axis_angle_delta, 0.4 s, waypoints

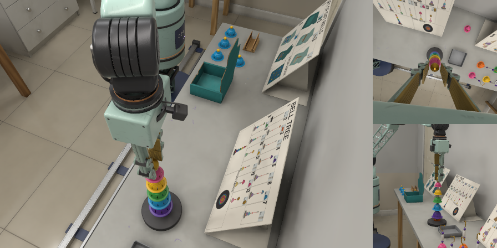R 466 -904 326, 0 0 -100, 13 -99 0, 40. Base. Camera 679 -1186 935, -24 55 -80, 92 39 -1

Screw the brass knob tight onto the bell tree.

position: 0.0 0.0 0.0; rotation: 0.00 0.00 1.00 39.3
